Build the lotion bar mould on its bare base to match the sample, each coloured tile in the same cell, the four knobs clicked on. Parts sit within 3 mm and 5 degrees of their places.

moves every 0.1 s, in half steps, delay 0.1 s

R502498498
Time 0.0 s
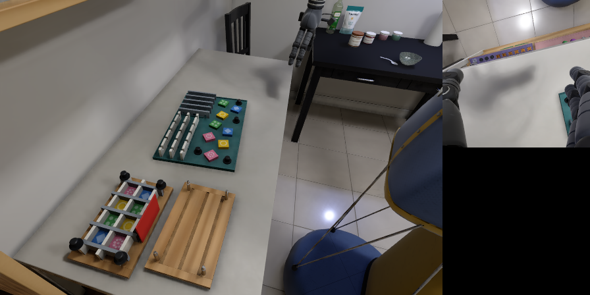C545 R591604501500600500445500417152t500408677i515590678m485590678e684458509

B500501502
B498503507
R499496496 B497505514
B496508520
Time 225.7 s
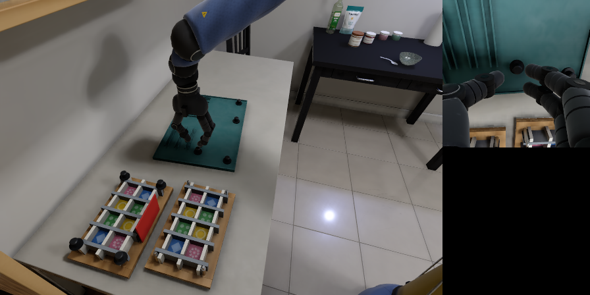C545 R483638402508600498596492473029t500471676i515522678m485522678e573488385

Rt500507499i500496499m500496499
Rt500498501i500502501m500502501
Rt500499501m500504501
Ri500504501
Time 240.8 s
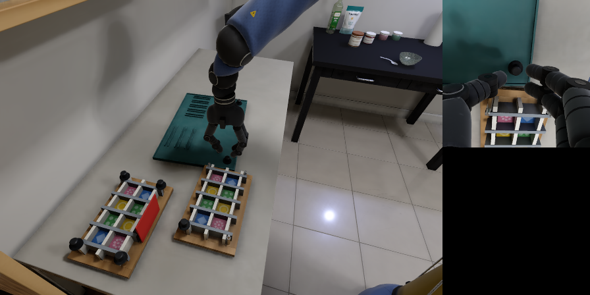C545 R509639391508600498598492480026t500475677i515523678m485524678e587475388

R499532503
R499538503
R500530500
R502514499
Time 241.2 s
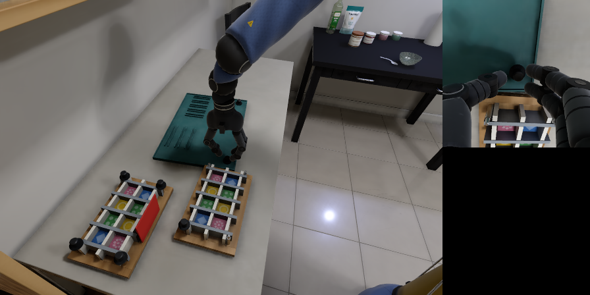C545 R509646392508600498598492480026t500475677i515523678m485524678e584480389

hold
R504496498
Rt500504500i500496500m500495500
Rt500505500i500495500m500494500
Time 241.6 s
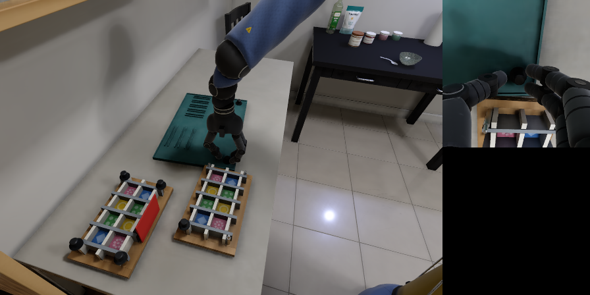C545 R509647391507600498598492480026t500475677i515523678m485524678e584480389

Rt500505500i500495500m500494500
Rt500505500i500495500m500494500
Rt500505500i500495500m500494500
Rt500505500i500495500m500494500
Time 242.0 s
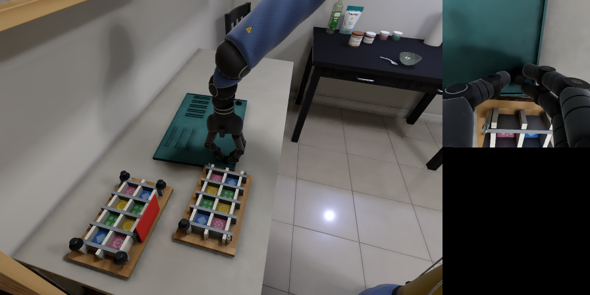C545 R509647391507600498598492480013t500481677i515517678m485516679e583480389

Rt500505500i500495500m500494500
Rt500500499i500495500m500498499
Rt500504498i500498499m500496498
Rt500511495i500493497m500491496
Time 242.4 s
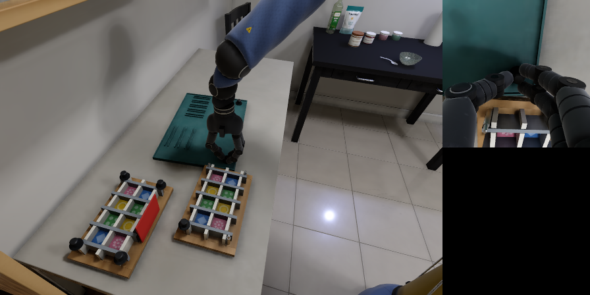C545 R509647391507600498598492480007t500484677i515513679m485513679e583480389

Rt500518493i500489495m500487495
Rt500517493i500489495m500487494
Rm500486494
Rt500514494
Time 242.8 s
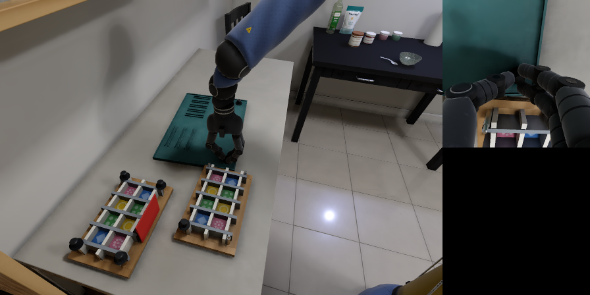C545 R509647391507600498598492480003t500487676i515511677m485512678e583480389

hold
hold
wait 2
R497480493
R488464484
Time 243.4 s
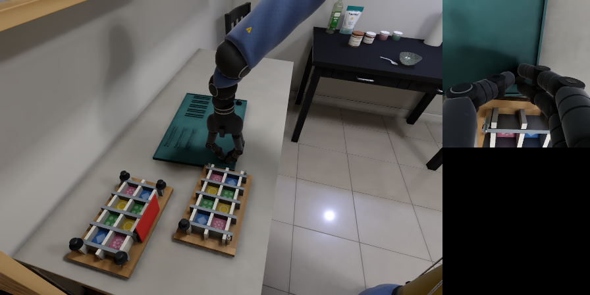C545 R509647391507600498598492480003t500487676i515511677m485512678e583480389

R471462463
R454468440499500498500
R441470428t500515493i500490496m500485494
R436470422499500498500
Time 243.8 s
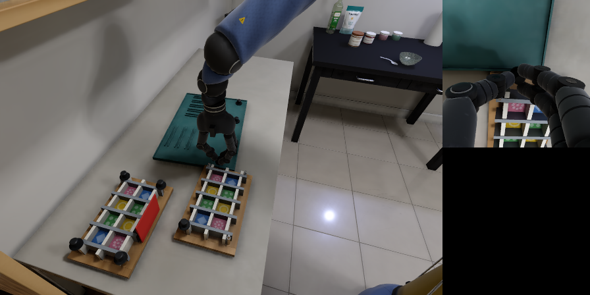C545 R500639382508600498598492480003t500487676i515511677m485512678e581478386

R436468418e450528475
R434468410496500497500t500510495i500489495
R439472420t500508496
R451482439497500499500t500509496i500492497m500492497
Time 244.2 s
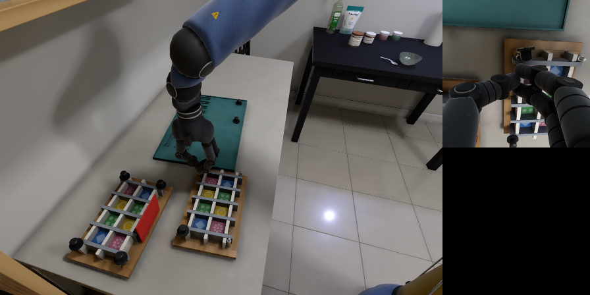C545 R486632365510599498597490479000t500495672i515506675m485504675e572481380

R471496463t500492504i500505503m500505503
R492502488t500496504i500501503m500502503
Rt500498503
Rt500501500i500499500m500498500
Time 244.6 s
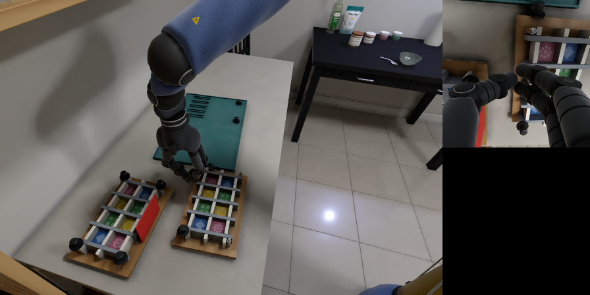C545 R480632358510599497597489479000t500490676i515508678m485507678e567484376

Rt500510495i500492496m500491496
Rt500516492i500487494m500487494
R499492489t500516492i500487494m500487493
R497484475t500509496i500493497m500492496
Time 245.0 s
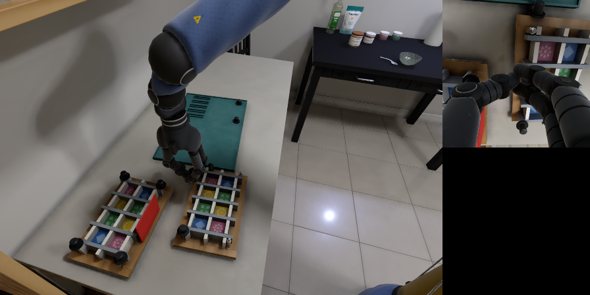C545 R480632358510599497597489479000t500494674i515504676m485504677e567484376

R496476460t500503499i500498500m500497499
R495470447t500498501i500502501m500501501
R493474452m500501500
R494480465
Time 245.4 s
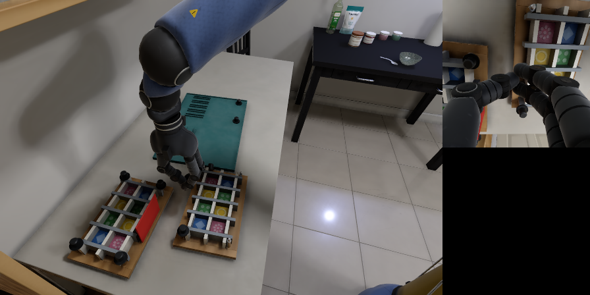C545 R478627348510599497597490480000t500493675i515506677m485505678e566483374

R498488481
Ri500499500
Rt500501500m500499500
hold
hold
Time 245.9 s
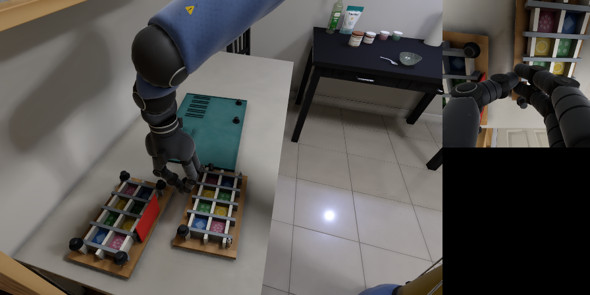C545 R478626345510599497597489479000t500493676i515506678m485506678e565482373

R504496498
hold
R504494500
R504494500
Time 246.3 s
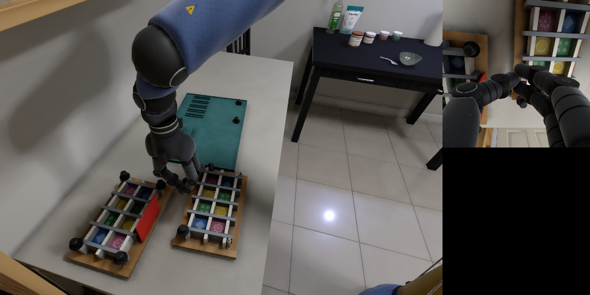C545 R478626345510599497597489480000t500493676i515506678m485506678e565482373

hold
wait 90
R505496502
R513494518t500498500i500501500m500501500
R521492539501500502500t500491501i500508500m500508500
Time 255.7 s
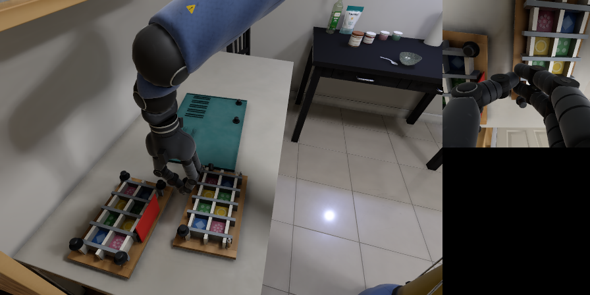C545 R478625345510599497597489479000t500493676i515506678m485506678e565482373

R533488560502500504500t500485501i500515500m500516500
R542486573503500505500t500485501i500516501m500516501
R543484581501500506500m500511500
R543486581501500506500m500505500
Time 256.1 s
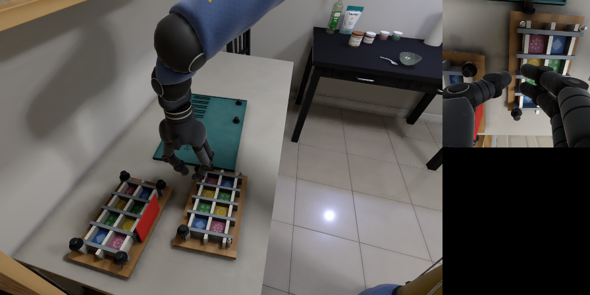C545 R485623359507600498598493479020t500478677i515520678m485520678e577475379

R543486581503500505500i500502500
R545486580503500505500
R542486578503500505500
R540486574502500504500
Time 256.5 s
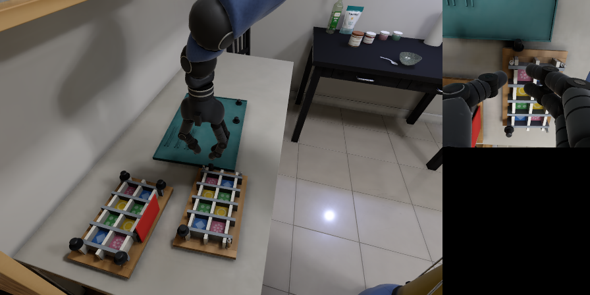C545 R495621377502600499598498479026t500475677i515523678m485523678e589470385

R530490559502500504500
R520492537
R510494517
hold
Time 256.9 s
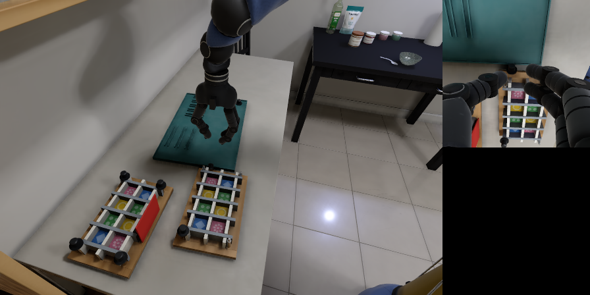C545 R500619388500600500598500480026t500475677i515523678m485523678e594468387

R502498499
hold
hold
hold
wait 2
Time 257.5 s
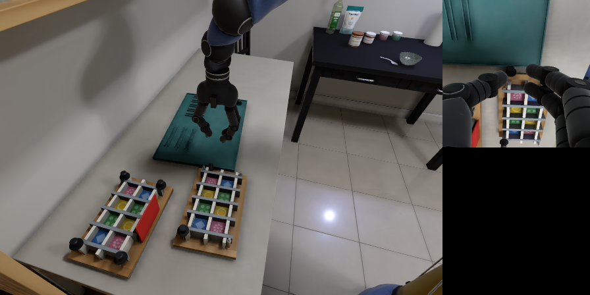C545 R500619389500600500598500479026t500475677i515523678m485523678e594467387

hold
Rt500495501i500505501m500505501
Rt500471505i500529504m500529505
Rt500439499i500560499m500557500
Rt500422484i500580484m500577486
Rt500439478i500559483m500558484
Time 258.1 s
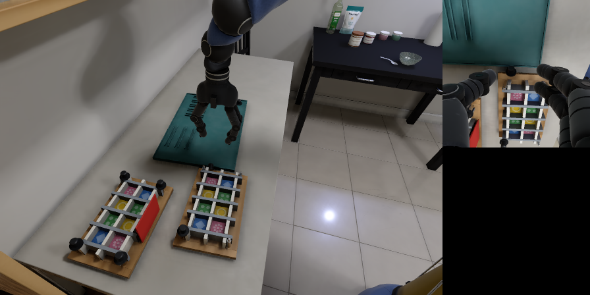C545 R500619389500600500598500479083t500446682i515552683m485551683e594467387

Rt500464480i500539480m500542480
Rt500484489i500518489
hold
Rt500498497
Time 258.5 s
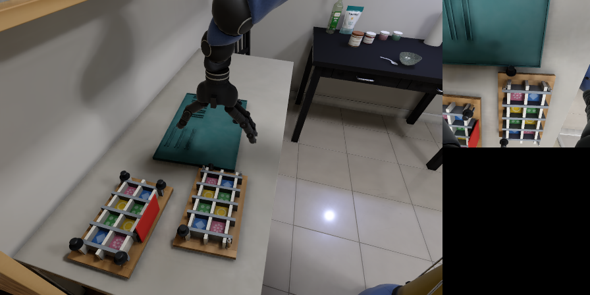C545 R500619389500600500598500479152t500384660i515615662m485615663e594467387

R501498493t500512509i500494503m500494503
R501502475t500515512i500487508m500487508
R502506453i500488508m500487509
R500508431t500505504i500489507m500489508
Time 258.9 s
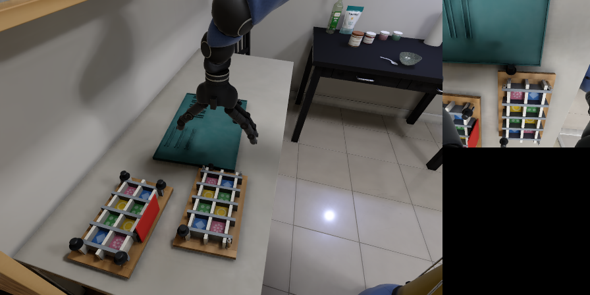C545 R500620385500600500598500479152t500393667i515610665m485610665e593468387

R500510418t500504503m500495504
R501512411i500495504m500496503
R501514411t500505503i500497502m500497502
R501514413t500501500m500498501
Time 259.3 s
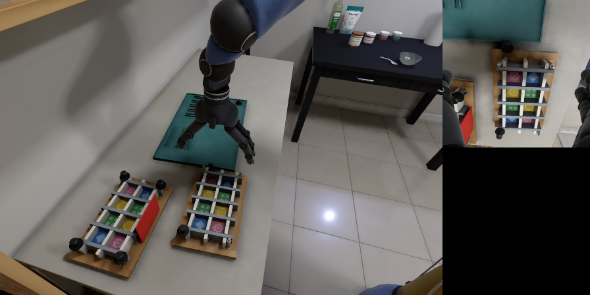C545 R500623369500600500598500479152t500397670i515602671m485602671e590469385

R501516415
R501526424
R501538437t500499500
R502548457
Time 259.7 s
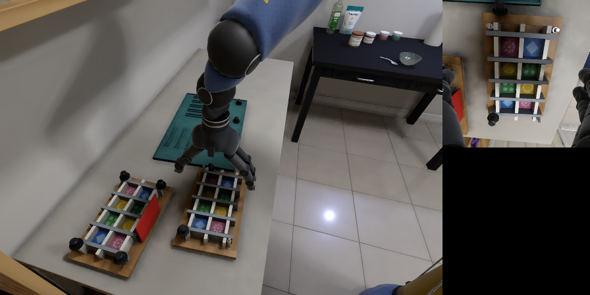C545 R499629349500600500598500479152t500398670i515600672m485600672e581475383

R502550477
R504544489
R503534496
R502516499
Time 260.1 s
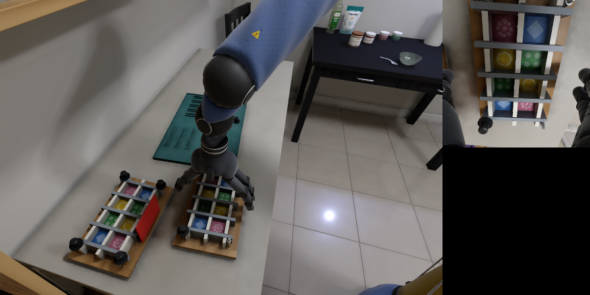C545 R499639345501600500598499479152t500398671i515600672m485600672e576481383

R503502501
hold
hold
hold
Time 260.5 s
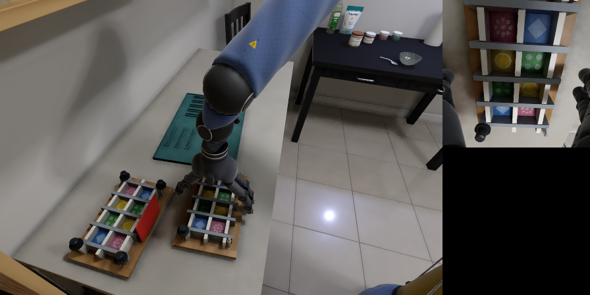C545 R499642344500600500598500480152t500398671i515600672m485600672e575482383

hold
R503496501
hold
R503496501
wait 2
R504514500
R506532499
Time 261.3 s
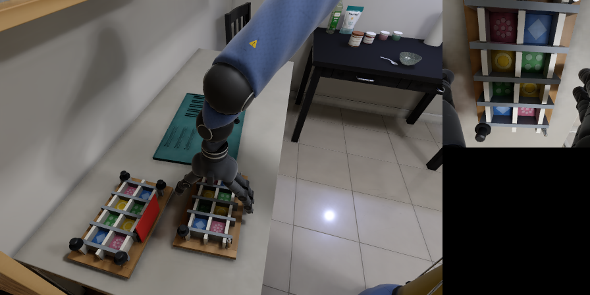C545 R499642345500600500598500480152t500398671i515600672m485600672e575482383

R506538499
R504532500499500503500
R504516498
R504502498
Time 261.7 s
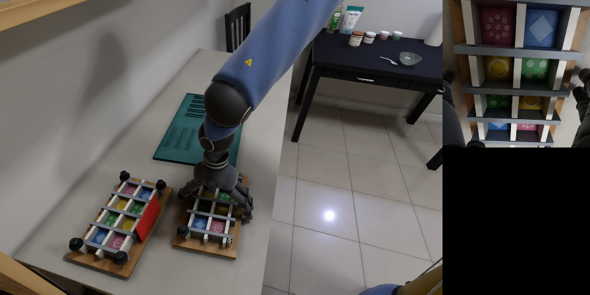C545 R500650345500600500598500480152t500398671i515600672m485600672e572487384

hold
Rt500506503i500498502m500497502
Rt500513506i500490506m500489506
Ri500489506m500489506
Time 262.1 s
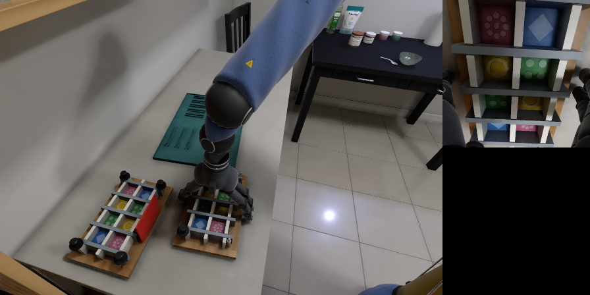C545 R500650344499600500598500480152t500401672i515599673m485599673e572487384

Rt500508503i500488504m500489504
Rt500496498i500501499m500502499
Rt500505502i500496501m500496501
Rt500517506i500489504m500488504
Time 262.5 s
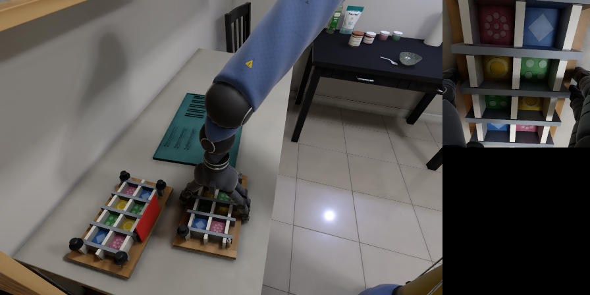C545 R500650344499600500598500480152t500406674i515592676m485592676e572487384

Rt500522507i500483506m500483506
Rt500518506i500485505m500486505
Rt500525508i500478506m500478506
Rt500524507i500479505m500479505
Ri500480505m500480505
